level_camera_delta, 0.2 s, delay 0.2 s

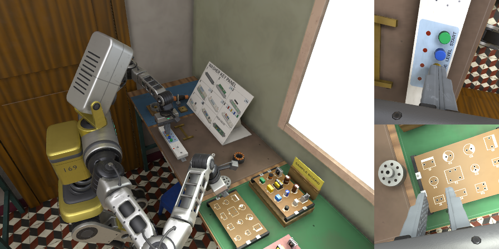R 135 798 572, 40 90 16, 37 0 -93, 25. L -98 880 993, 0 100 0, -89 0 -45, 0. Base. Camera 932, 0 64 77, 100 0 0

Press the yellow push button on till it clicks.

R500501500 L499519501500500500504 B500500500
